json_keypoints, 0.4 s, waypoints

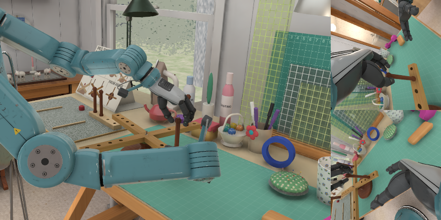R 541 -233 171, -17 96 -22, 77 -1 -64, 96, tips 15 -12 123, 21 106 124, 4 106 125. L 586 -73 218, 37 18 -91, -67 73 -13, 32, tips 15 -23 125, 24 -70 126, 7 -71 126. Base. Camera 199 -949 573, 35 88 -32, 94 -35 5
{"right": {"points": [561.6, -348.5, 197.5, 496.4, -232.7, 208.0, 585.5, -234.0, 133.6], "thumb": [15.0, -12.0, 123.1], "index": [21.2, 105.6, 124.3], "middle": [4.0, 106.3, 125.3]}, "left": {"points": [541.6, -95.0, 327.7, 568.4, -54.3, 214.9, 603.6, -92.4, 221.7], "thumb": [14.7, -23.2, 124.6], "index": [24.0, -70.4, 125.8], "middle": [6.8, -70.6, 125.9]}, "base": [0.0, 0.0, 0.000]}

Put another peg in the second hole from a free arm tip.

{"right": {"points": [561.5, -348.5, 197.8, 496.2, -232.7, 208.3, 585.3, -233.9, 133.9]}, "left": {"points": [532.8, -73.3, 355.7, 558.9, -32.1, 242.8, 595.1, -70.7, 249.8], "thumb": [14.9, -22.3, 124.6], "index": [24.0, -71.3, 125.8], "middle": [6.7, -71.3, 125.9]}, "base": [0.1, 0.0, 0.000]}
